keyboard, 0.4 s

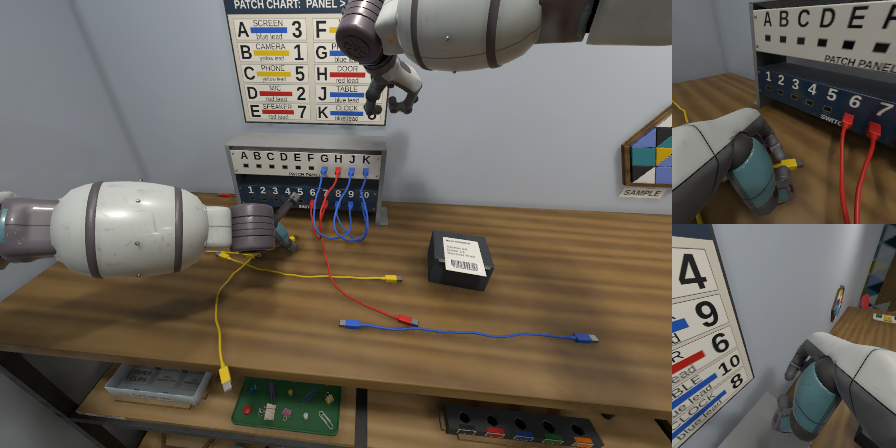R 126 153 728, -14 84 52, 97 0 26, 14, tips 24 34 133, 26 83 135, 9 54 93. L -136 461 592, 40 83 39, 71 -1 -71, 2, tips 25 -40 132, 27 -70 135, 9 -54 90. Base. Head -5 34. Camera 460, 0 56 83, 100 0 0

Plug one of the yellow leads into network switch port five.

L> a1 r15 x2 thumb 0 -2 0 middle 0 0 -4
